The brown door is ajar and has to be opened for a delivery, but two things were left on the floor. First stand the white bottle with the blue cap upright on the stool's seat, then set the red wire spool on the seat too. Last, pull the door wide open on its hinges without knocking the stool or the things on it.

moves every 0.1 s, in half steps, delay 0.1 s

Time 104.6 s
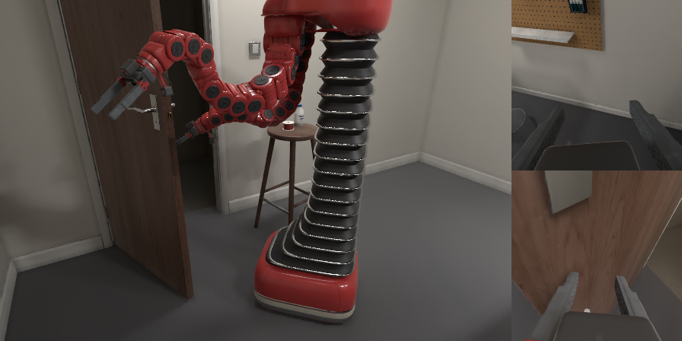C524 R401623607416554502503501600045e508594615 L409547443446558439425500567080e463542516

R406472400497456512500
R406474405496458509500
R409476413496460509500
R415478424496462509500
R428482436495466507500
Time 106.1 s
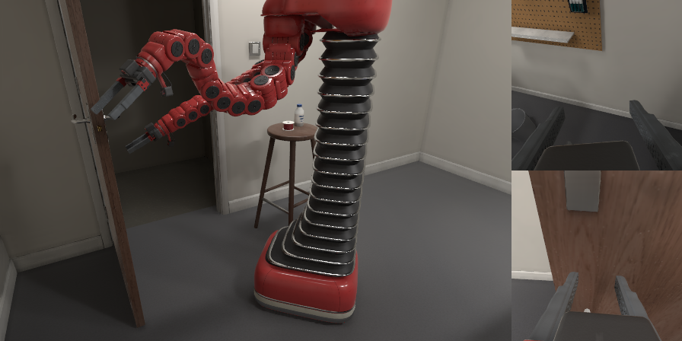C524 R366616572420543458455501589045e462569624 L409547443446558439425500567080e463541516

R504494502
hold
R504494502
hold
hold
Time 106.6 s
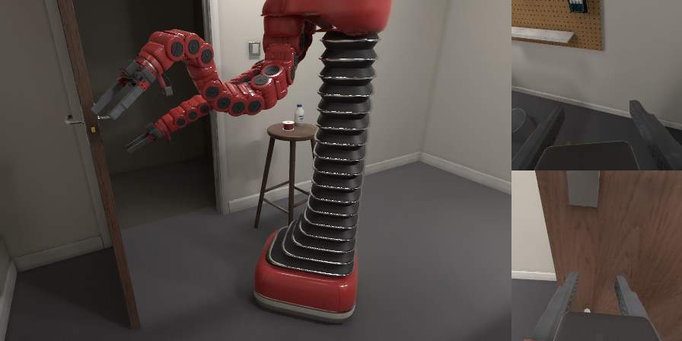C524 R366615572420543458455501589045e462569624 L409547442446558439425500567080e463541516

hold
R523492508500498500535e526528511
R544482519e554546521
R568472529500500500500e584552517
R575460539e595536502
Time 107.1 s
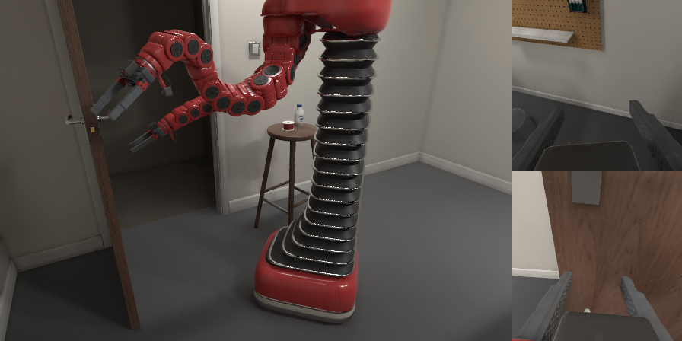C524 R370614574420544458454501589066e467574626 L409547443446558439425500567080e463541516

R568458538500504504500e592514490 L504496502
R555460535e576506476
R533472525 L501498503
hold
L504496502
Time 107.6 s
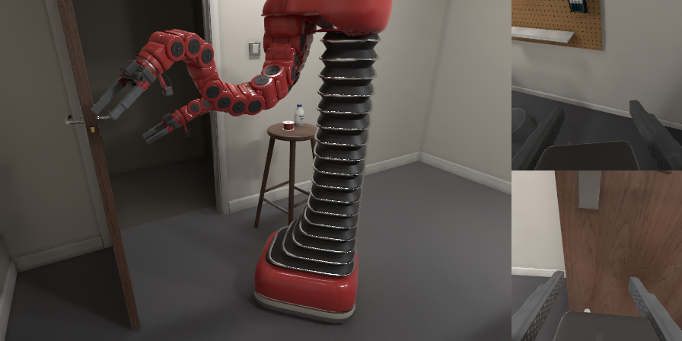C524 R383607581419542459455500589080e486578623 L409547442446558439425500567080e463541516

R503498503
R504496502 L504496502
hold
hold
hold
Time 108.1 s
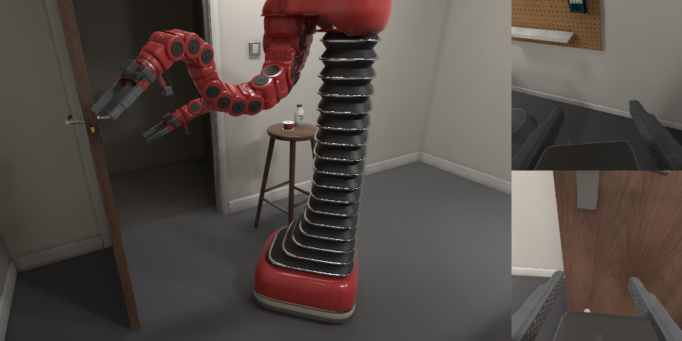C524 R383607581419542460455500590080e487578623 L409547443446558439425500567080e463541516

hold
hold
hold
hold
hold
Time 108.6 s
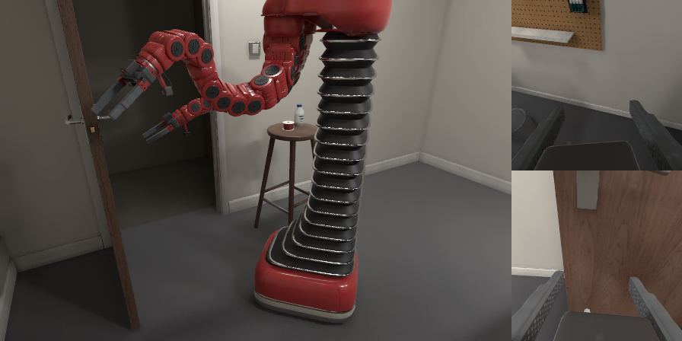C524 R383607581419542460455500590080e487578623 L409547443446558439425500567080e463541516

hold
hold
hold
hold
hold
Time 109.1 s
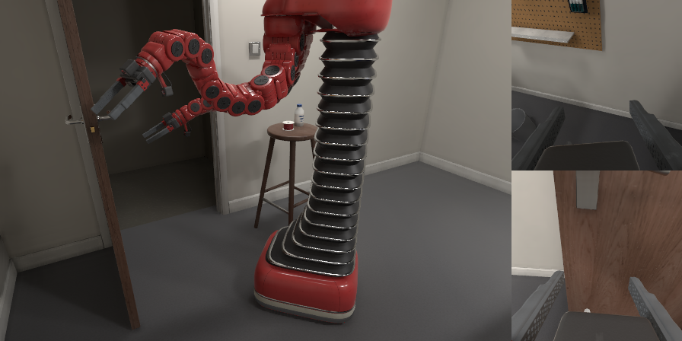C524 R383607581419542460455500590080e487578623 L409547443446558439425500567080e463541516

done
